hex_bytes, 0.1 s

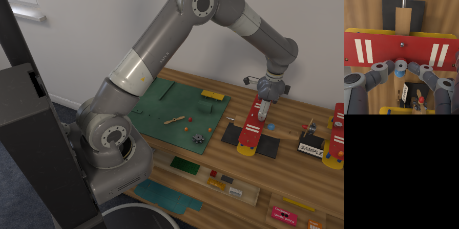R 359 704 776, 0 100 0, 44 0 90, 23, tips 0 -25 175, 30 104 172, 0 22 177, -30 102 172. Base. Camera 1636, -1 67 74, 100 2 0

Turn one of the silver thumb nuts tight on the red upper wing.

8037FD8007FD800632D5880080080080085E7C280081A80280086E7C3800800800
